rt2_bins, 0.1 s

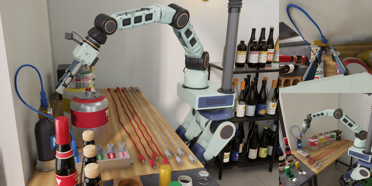R 731 344 288, 62 8 -78, 15 -99 2, 31. Base. Camera 671 1325 551, -22 -93 -29, -97 23 0

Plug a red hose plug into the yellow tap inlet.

0 106 122 129 121 136 134 198 128 128 128
